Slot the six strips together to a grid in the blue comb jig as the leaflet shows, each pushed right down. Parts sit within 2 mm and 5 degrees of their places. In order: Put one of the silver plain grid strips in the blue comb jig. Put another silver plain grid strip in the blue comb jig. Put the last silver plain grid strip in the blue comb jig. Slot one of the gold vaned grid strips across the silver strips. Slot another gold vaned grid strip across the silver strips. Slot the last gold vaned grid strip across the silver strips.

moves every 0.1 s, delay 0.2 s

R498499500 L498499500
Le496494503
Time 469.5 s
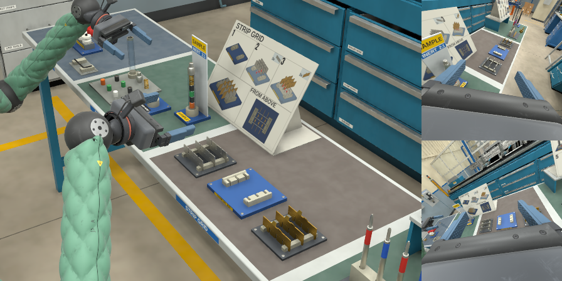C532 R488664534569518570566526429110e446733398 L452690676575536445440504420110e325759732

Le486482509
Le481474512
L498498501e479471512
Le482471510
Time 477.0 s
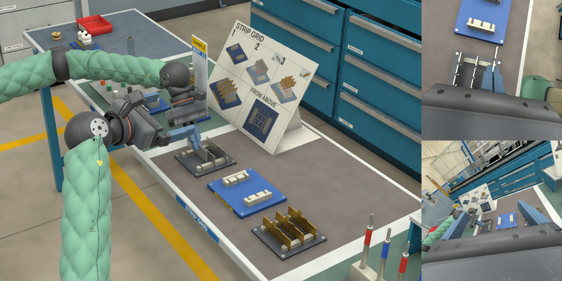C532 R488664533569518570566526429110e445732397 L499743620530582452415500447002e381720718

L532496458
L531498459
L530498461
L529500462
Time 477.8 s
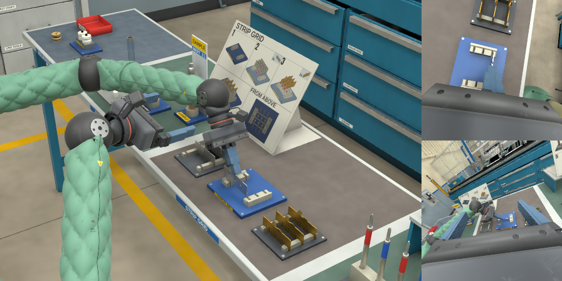C532 R488664533569519570566526429110e445732397 L525742586530582452415500447000e410716690

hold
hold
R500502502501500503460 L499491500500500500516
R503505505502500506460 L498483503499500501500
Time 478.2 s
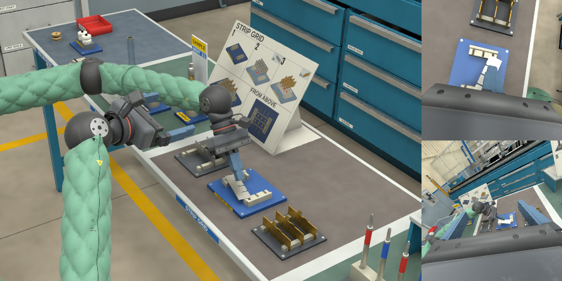C532 R487664534569519570566526429110e445731397 L526745585530582452415500447000e411718689

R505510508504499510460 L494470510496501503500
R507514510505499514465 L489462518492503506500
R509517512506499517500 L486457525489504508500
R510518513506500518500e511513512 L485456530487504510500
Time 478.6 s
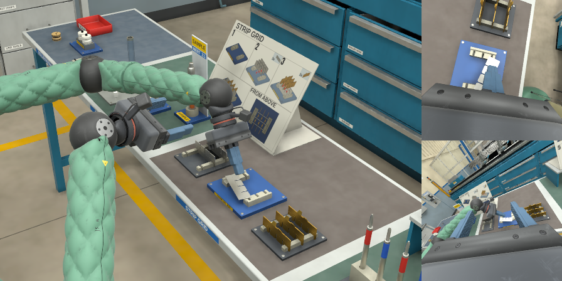C532 R489667535566522571563534431070e446731398 L525738587528582449415497447000e411716690

R510519513506500518500e512515515 L484455531487505511500
R510519512505501519500e513515516 L483456530487505511500
R510519511505501519500 L483455529488505511500
R509518512505501519500 L483455530488505511500
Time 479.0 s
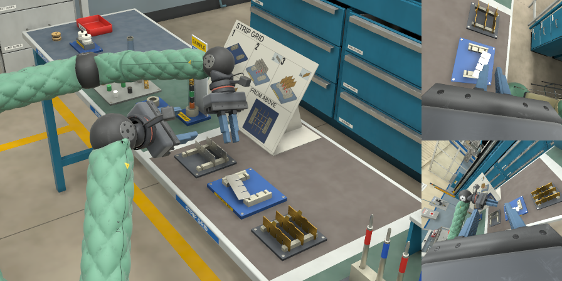C532 R494675540559532574552555435056e450735402 L520720598514574434414476455016e407715695

R510518512504502518500 L484457529488505511500
R510518512503503518500 L485461527489505510500
R510518512503503519500 L489471520492504507500
R509518512503503519500 L492481513495503505500
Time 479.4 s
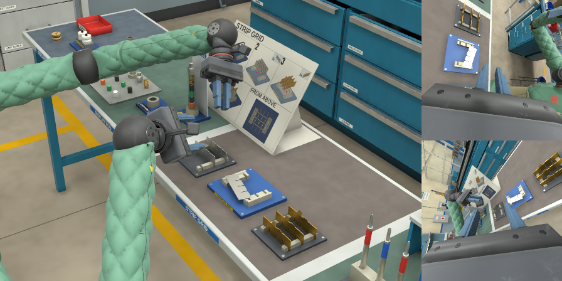C532 R499684545550542576532572439056e455740408 L513702611497562422417455467016e405713698

R510518511502504519500 L495490506
R510518511502504518500
R509518511502504518500
R509518512501505518500
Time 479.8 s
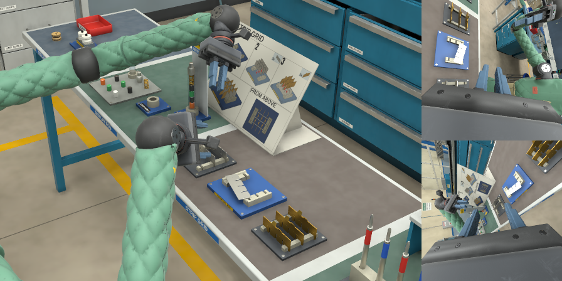C532 R504693550540552576507580441056e460744415 L510693617489555417419446475016e405712698

R509518512500505519500
R510518512500506519500
R510518511500506519500
R510518511500506518500
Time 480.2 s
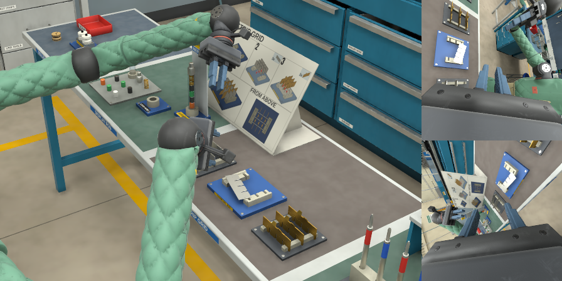C532 R509701555530560574481580443056e464748422 L510693617489555417419446475016e405712698

R510517511499506518500
R509518512498507518500
R509517512498507517500
R510518511497507518500
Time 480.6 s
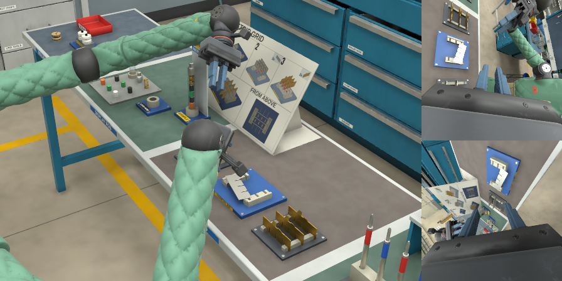C532 R514710560518567572455570446056e468751429 L510693617489555417419446475016e405712698

R510518511497508518500
R510518511496508517500
R509517511496508516500
R510516511496508516500
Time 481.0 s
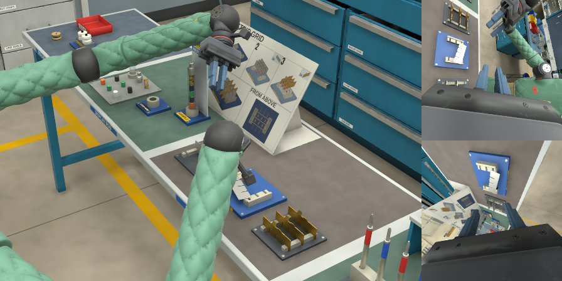C532 R519718565507573568432553450056e472753437 L510693617489555417419446475016e405712698

R509517511495508517500
R510518511494509517500
R510518511494509516500
R509518512494509515500
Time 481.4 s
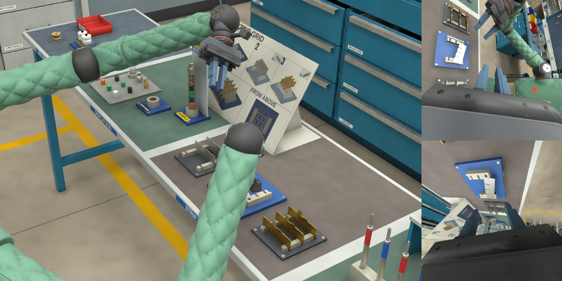C532 R523727570495578563416531456056e475755445 L510693617489555417419446475016e404712698

R506524516493508513500
R503529519494506511500
R499525517497504506500
R497517512
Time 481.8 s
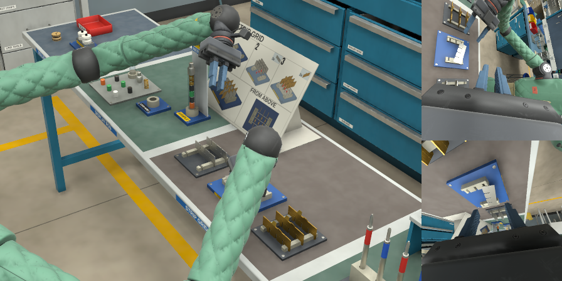C532 R528736575485581556406506466056e479756453 L510693617489555417419446475016e404712698

R497507506
hold
R498498500500500500500
hold
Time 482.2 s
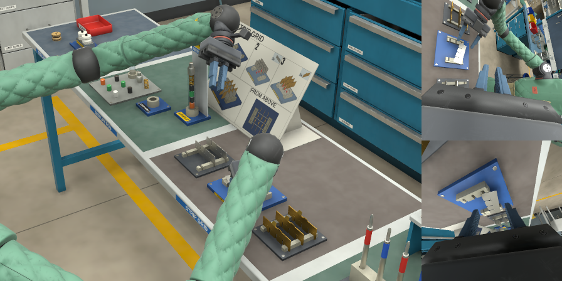C532 R528745580482582555405500469056e478760457 L510693617489555417419446475016e405712698

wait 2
R498497501
R498496501
R498496501
R498497500
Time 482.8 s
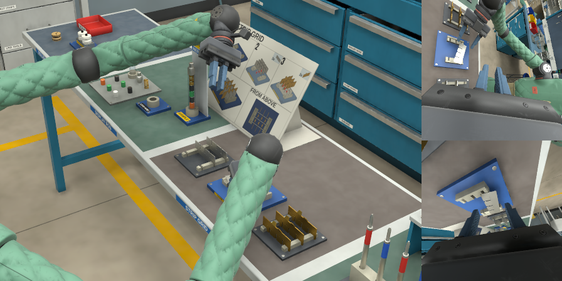C532 R527745581482582555405500469056e479760457 L510693617489555417419446475016e404712698

hold
hold
R498503503
R498508505
R497512508
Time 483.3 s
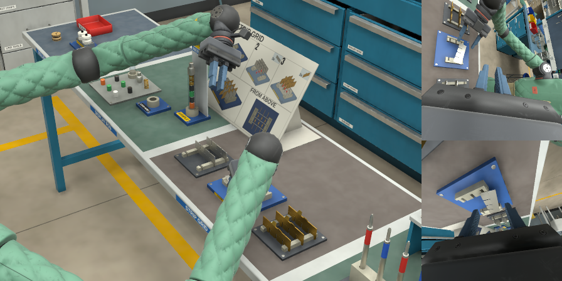C532 R527744581482582555405500469056e479760457 L510693617489555417419446475016e404712698

R497514510
R496514510
R496512509
R496509507
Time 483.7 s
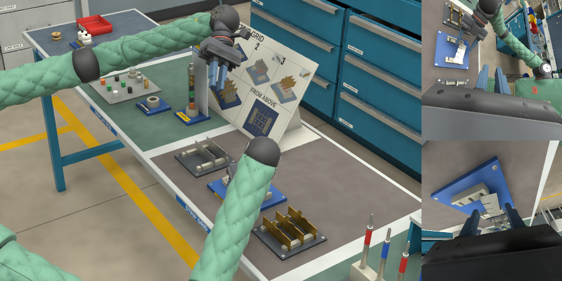C532 R527750584482582555405500469056e478762458 L510693617489555417419446475016e404712698

R496507506
hold
hold
hold
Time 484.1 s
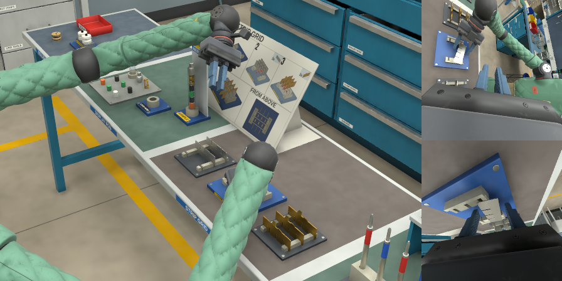C532 R525755587482582555405500469056e477765459 L510693617489555417419446475016e405712698

R499498501500500500460
R499498501500500500460
R499498500500500500460
R499498500500500500460
R499498500500500500490
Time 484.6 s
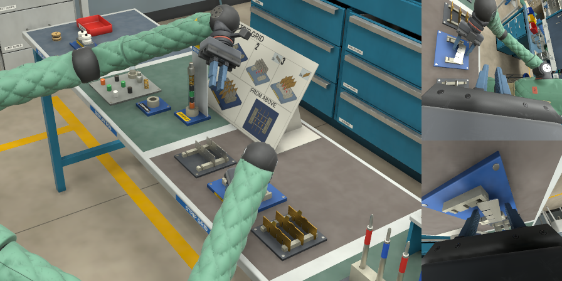C532 R525755587482582555405500469051e477765460 L510693617489555417419446475016e405712698

R499498500500500500490
R499495499500500499490
R500488497
R501475492
R502462488501499499500
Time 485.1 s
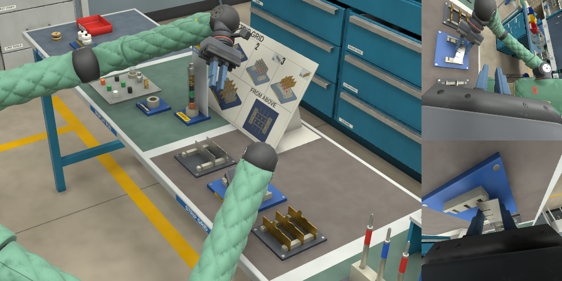C532 R525755587482582555405500469035e477765459 L510693617489555417419446475016e405712698

R499457488503498494500
R493461493505497488500
R489469498506497484500
R488476501506496483500
